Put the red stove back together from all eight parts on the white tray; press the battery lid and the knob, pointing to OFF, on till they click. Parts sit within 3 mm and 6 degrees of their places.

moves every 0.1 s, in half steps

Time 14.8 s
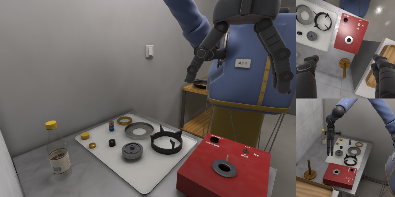C519 R546517335500600499590499456152t500408677i515590678m485590678e498408434

R504498501
B501503498
B502510492
B504519484
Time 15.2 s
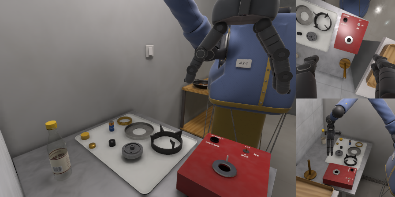C519 R546517335501600499589499455152t500408677i515590678m485590678e499408434

R506496500 B506529475
B508537468
B510545462
B512552456
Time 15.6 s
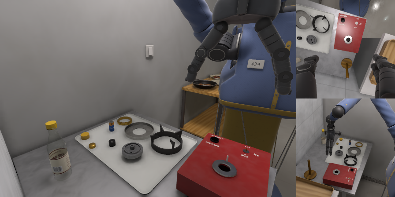C519 R546517335500600499585499447152t500408677i515590678m485590678e509408438

B513556452
B514561448
B515564447
B515565446
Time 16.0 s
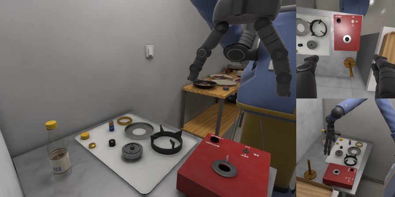C519 R546517335500600499574499433152t500408677i515590678m485590678e525408442

B515565445
B515563446
B514559450
B513555453
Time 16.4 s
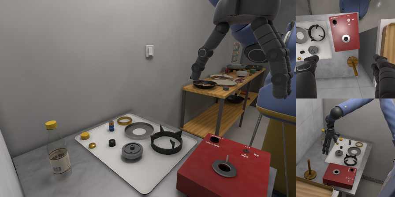C519 R545517334500600499562499422152t500408677i515590678m485590678e542408444

B511549459
B509542465
B508534471
B506525479
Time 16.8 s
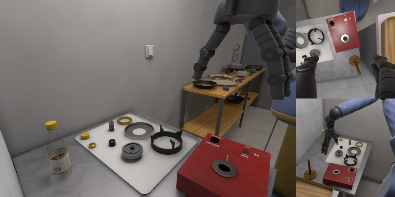C519 R545517334500600499554499416152t500408677i515590678m485590678e554408444

B503515487
hold
hold
hold
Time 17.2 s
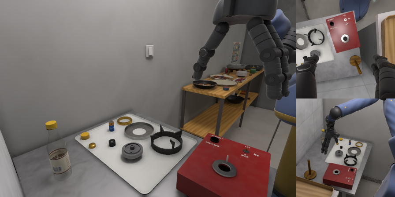C519 R545517335500600499553499415152t500408677i515590678m485590678e557408444

hold
hold
R504494499
R502482500e498490501
